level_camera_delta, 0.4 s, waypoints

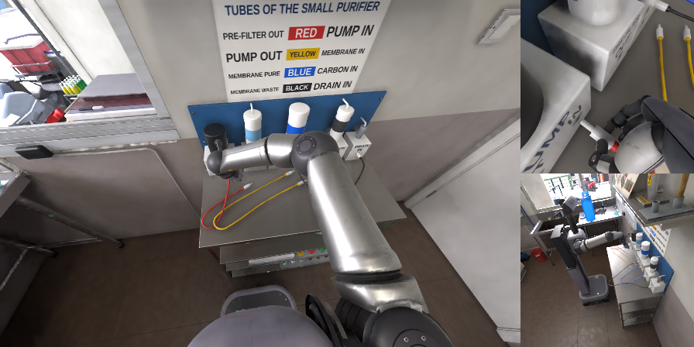R -130 571 437, -50 78 38, 86 50 12, 2, tips 14 29 90, 15 49 92, 5 38 53, -8 36 47. Base. Head -8 52. Camera 608, 0 79 61, 100 0 0

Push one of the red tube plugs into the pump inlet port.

R499499509500500500498t502516490i504483489m500500500r500500500 B500500500 E500500
